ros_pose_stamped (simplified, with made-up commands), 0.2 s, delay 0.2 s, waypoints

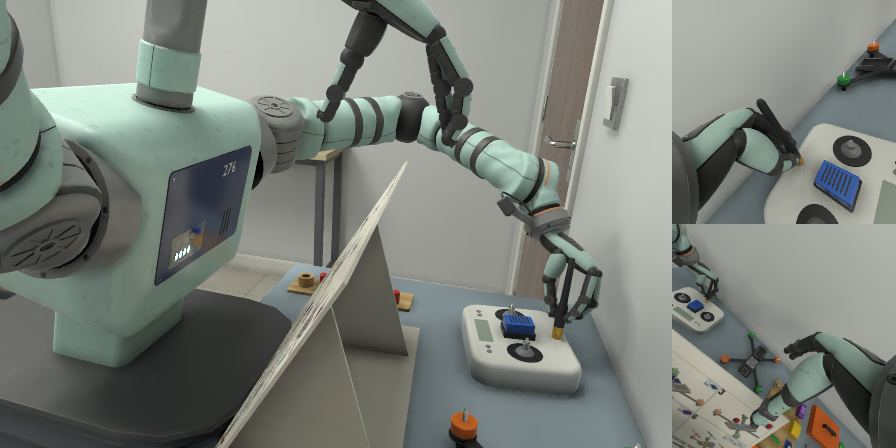R 358 -113 357, -8 0 -100, 100 0 -8, 81, tips 13 -10 103, 18 89 104, 3 90 105. L 571 184 74, -14 -34 -93, -93 36 1, 7, tips 13 -29 104, 20 -49 106, 6 -48 105. Base. Camera 428 -504 402, -25 91 -32, 96 28 4
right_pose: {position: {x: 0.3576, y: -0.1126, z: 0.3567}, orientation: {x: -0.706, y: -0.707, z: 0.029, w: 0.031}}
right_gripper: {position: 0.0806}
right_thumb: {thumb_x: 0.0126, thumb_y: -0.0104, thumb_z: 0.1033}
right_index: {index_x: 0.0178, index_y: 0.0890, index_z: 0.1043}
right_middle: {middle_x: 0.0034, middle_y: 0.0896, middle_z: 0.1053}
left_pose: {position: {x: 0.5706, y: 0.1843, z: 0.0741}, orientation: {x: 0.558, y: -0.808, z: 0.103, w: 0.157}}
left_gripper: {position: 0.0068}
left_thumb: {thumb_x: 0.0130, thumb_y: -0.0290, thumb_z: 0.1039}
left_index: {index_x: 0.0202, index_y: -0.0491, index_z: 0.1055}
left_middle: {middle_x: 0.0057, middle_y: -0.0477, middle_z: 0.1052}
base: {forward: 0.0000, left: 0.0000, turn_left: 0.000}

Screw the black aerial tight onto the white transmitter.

right_pose: {position: {x: 0.3579, y: -0.1125, z: 0.3569}, orientation: {x: -0.706, y: -0.707, z: 0.030, w: 0.028}}
left_pose: {position: {x: 0.5720, y: 0.1832, z: 0.0734}, orientation: {x: 0.261, y: -0.946, z: 0.051, w: 0.183}}
left_gripper: {position: 0.0000}
left_thumb: {thumb_x: 0.0135, thumb_y: -0.0412, thumb_z: 0.1000}
left_index: {index_x: 0.0185, index_y: -0.0417, index_z: 0.1032}
left_middle: {middle_x: 0.0050, middle_y: -0.0411, middle_z: 0.1018}
base: {forward: 0.0006, left: -0.0002, turn_left: 0.000}
